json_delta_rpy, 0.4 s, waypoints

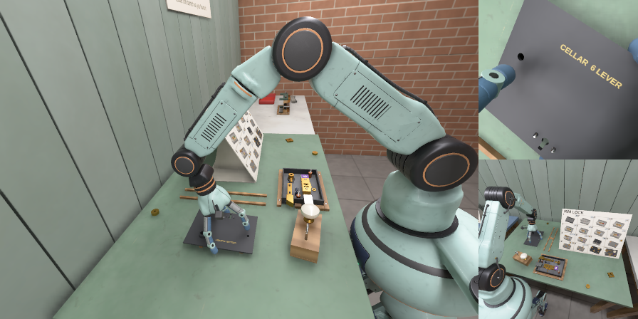R 438 53 28, -35 0 -94, 94 2 -35, 126, tips 0 -53 151, 75 28 145, -75 28 145. Base. Camera 290 495 524, 20 -85 -49, -98 -20 -6

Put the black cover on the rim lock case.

{"arm": {"position": {"x": -5.1, "y": -5.3, "z": 38.5}, "rotation": {"roll": -0.2, "pitch": -0.7, "yaw": -2.0}, "grip": 0.78, "index": {"index_x": -36.9, "index_y": -5.6, "index_z": 5.7}, "middle": {"middle_x": 38.1, "middle_y": -6.4, "middle_z": 5.8}}, "base": {"forward": -0.1, "left": -0.1, "turn_left": 0.0}}
